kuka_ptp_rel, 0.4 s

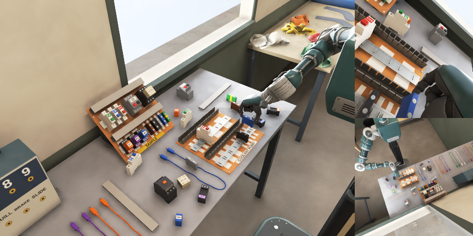R joints 47 50 -97 124 5 -74 93, 392 -102 87, 1 0 -100, 100 -1 1, 32, tips 15 14 124, 15 78 125, 6 45 63, -10 42 56, -22 42 51. Torso joints 842. Base. Camera 10 781 883, 51 -56 -65, -76 -65 -3

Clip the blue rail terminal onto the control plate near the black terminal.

PTP_REL {A1 -3.20, A2 -1.59, A3 -1.10, A4 -3.21, A5 -4.00, A6 2.38, A7 0.82}
GRIP(16.6)
